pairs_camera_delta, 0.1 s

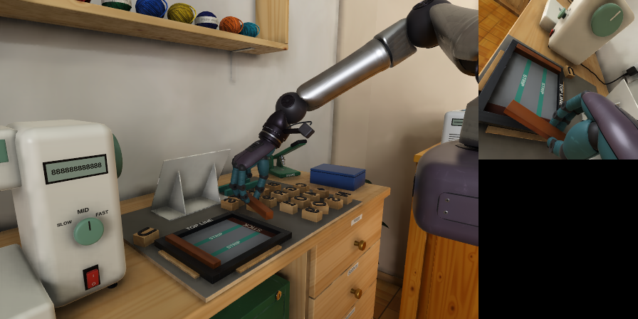R 27 88 705, -2 97 26, -90 9 -42, 14, tips 15 31 124, 24 60 125, 6 60 125, -10 42 56, -22 42 51. Base. Camera 1062, -1 -98 -20

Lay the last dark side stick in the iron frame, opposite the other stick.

position x=-5 y=+6 z=-23 rotation rx=-0.2 ry=-11.7 rz=-2.4 grip=-14 thumb thumb_x=+1 thumb_y=+11 thumb_z=-3 index index_x=-1 index_y=-6 index_z=-2 middle middle_x=-1 middle_y=-4 middle_z=-2 ring ring_x=+0 ring_y=+0 ring_z=+1 little little_x=+1 little_y=-1 little_z=+1 | base forward=+0 left=+0 turn_left=+0.0
